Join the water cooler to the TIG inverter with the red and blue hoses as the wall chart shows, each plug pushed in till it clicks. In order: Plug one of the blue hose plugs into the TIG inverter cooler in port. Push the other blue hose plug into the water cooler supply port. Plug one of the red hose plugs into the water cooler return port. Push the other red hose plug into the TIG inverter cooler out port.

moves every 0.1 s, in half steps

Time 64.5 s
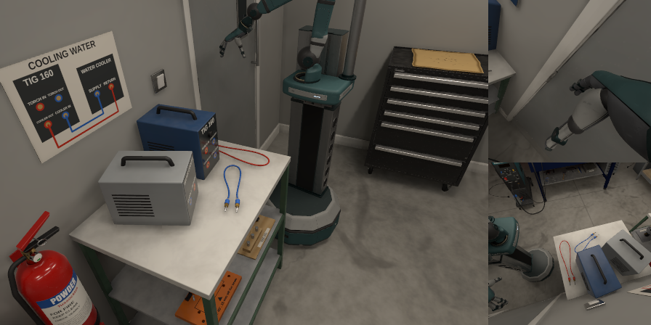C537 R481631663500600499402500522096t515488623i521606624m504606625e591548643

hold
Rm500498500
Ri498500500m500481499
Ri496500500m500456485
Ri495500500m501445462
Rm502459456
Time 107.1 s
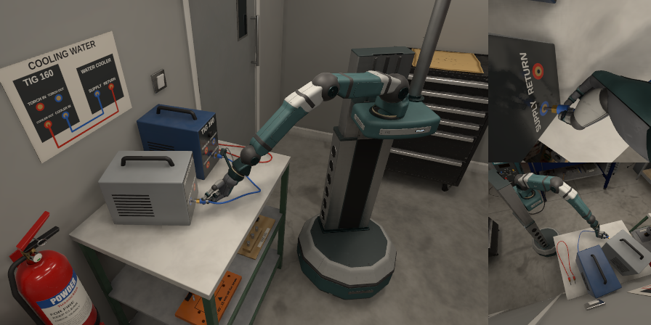C537 R458701466421519442502595530004t515533623i516560625m506545563e567614514

R485496493
R481496494
R480496495
hold
hold
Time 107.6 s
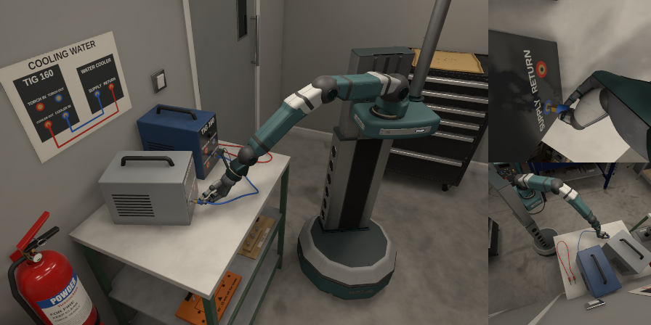C537 R456701465420520443502596529004t515533623i516560625m506545563e567617514

hold
R492498499
Rt505526489i505475488
R496498500t501509497i501491497
R500500500t500499500i500501500
R502500501t500497500i500503500
R504500500t500497500i500503500
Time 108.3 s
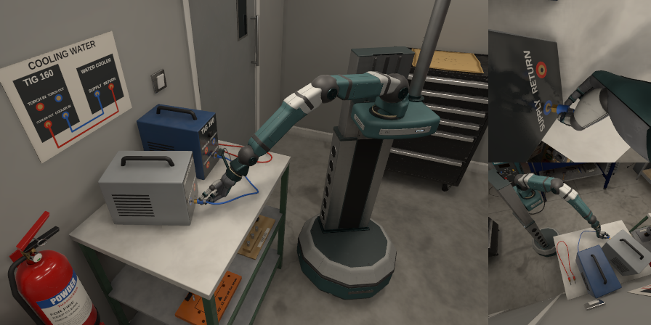C537 R456701465420519443502596529008t515530624i515562625m506545563e567616514

R512500499500498500500
R517498497t500504501i500498501m500499512
R520498496500498500500t500503501
R517498497t500504500i500496500
Rt500505500i500500499
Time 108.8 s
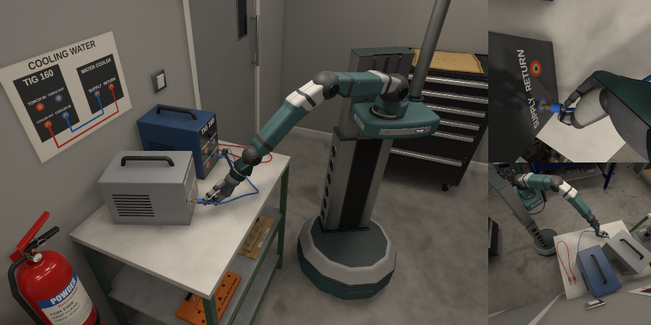C537 R460701465421519442501596529005t515532624i516561626m507544574e568612514

Ri500501500
R498498499
Rt500504500
R498500499t500504500
Rt500505500
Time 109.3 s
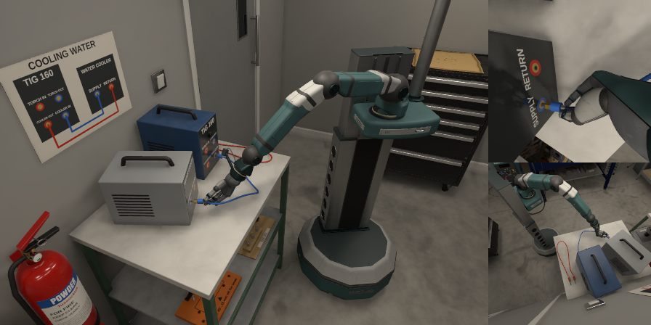C537 R460701465421519442501596529001t515537625i516562626m506544575e568612514

Rt501507497i501491497m500500499
Rt502515494i503483494m500500497
Rt503523490i504476491
Rt503525489i504475490m500500497
Rt503527488i504475489m500500497
Rt503528487i504475488m500500497
Rm500500497
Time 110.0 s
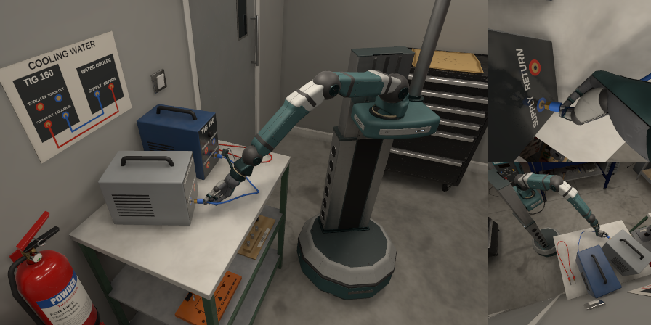C537 R460701464421519442501596529000t516539624i517557625m507544570e568612514

Rm500500497
hold
Ri504475488m500500497
hold
R496498500m500500497
R493500501
R487500501
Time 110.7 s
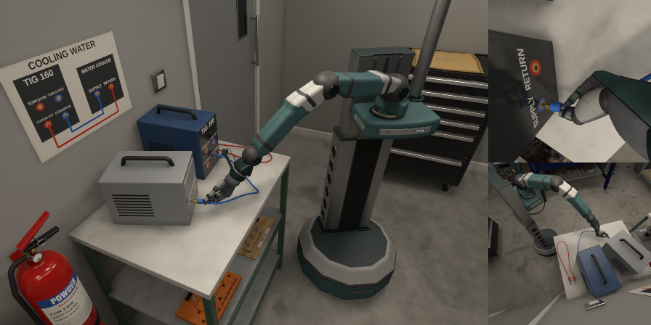C537 R460701464421519442502596529000t515539624i516557625m507544564e568613514

R482500501
R478498501
R473498501
R471498502499500502500
R466498502
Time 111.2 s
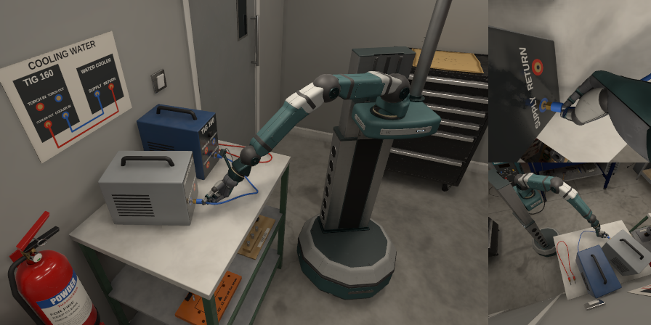C537 R458701464421520442502595530000t513539624i516557625m507544563e567615514

R465498504499502502500
R472498503
R477498503
hold
hold
R486498502
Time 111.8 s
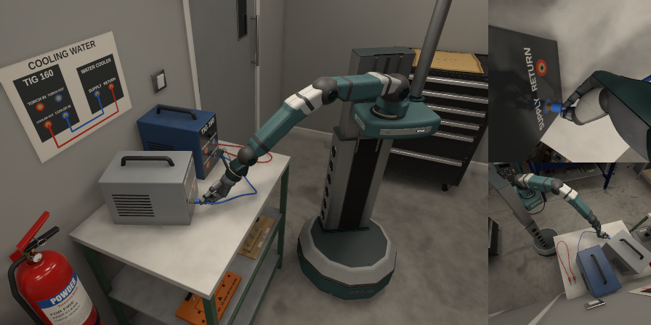C537 R456701464421520442503595530000t513539624i516556624m507544563e567618514

R493498501499500502500
R500498500
R506498501m500501499
R508498501
R512498503
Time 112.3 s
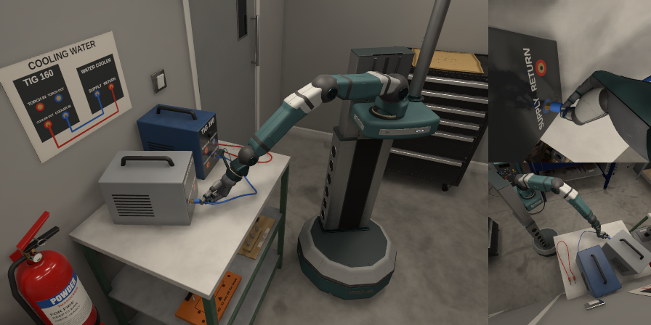C537 R456701465421520442502595530000t513539624i516557625m507545563e567615514

R513498501500498500500
R511500500
hold
hold
R505500502500500500500
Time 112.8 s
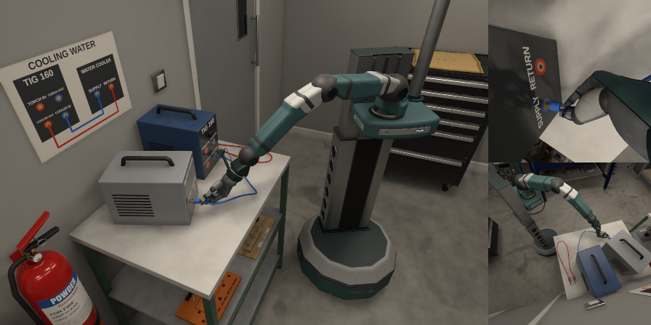C537 R457701464421519442502595530000t515539624i516557625m507545563e567615514

R498500504t502517492i503484493m500500502
Rt501499499i501501499m500499505
R500500504t500485500i499512500m500497508
R502498505t500483501i499514501m499499508
R504496506t500484500i498513501
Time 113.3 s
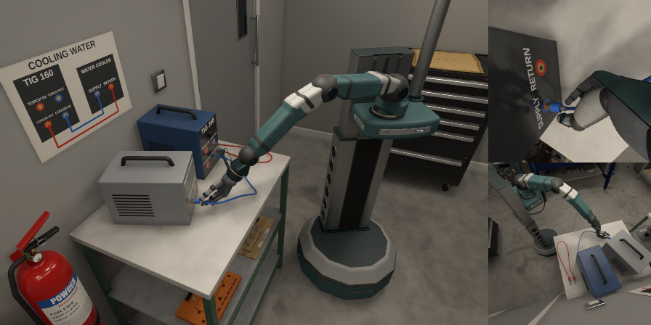C537 R457701465421520442502595530011t515529624i516566625m507543570e567615514

R510494507t500494500i499505500m500501503
R515488511502498501500i500501500m500500502
R519470517507494503500
R518452519512488508500m500500501
R511434514517482510500i500499500
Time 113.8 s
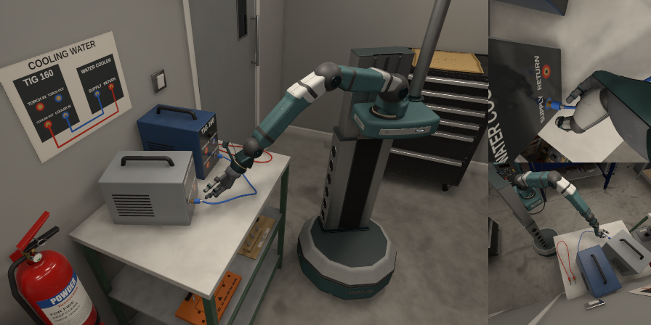C537 R461693468424520438496593536020t515522624i515571625m506543574e569606516

R500418509524476511500
R497410507526474511500
R494404508525474513500
R496400509525474513500
R499396513527474512500
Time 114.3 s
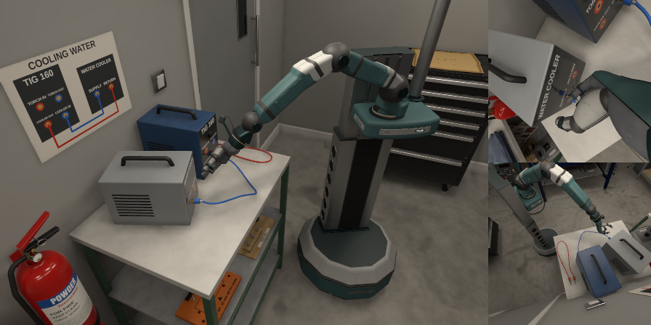C537 R461668470437528427475581553020t515522624i515571625m506543574e574590520

R500394515527474512500
R502390516525474513500
R502390516525476513500
R502390514525476513500
R501394513527474514500
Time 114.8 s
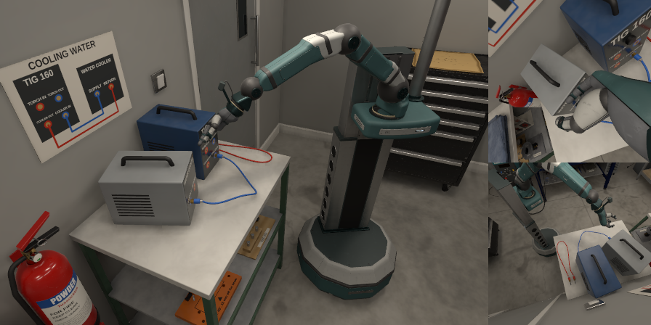C537 R462639475451539422452562562020t515522624i515571625m506543574e582577526

R500396511527474514500
R500406509524478511500
R499418506520482509500
R500438504516486507500
R501456503510490507500
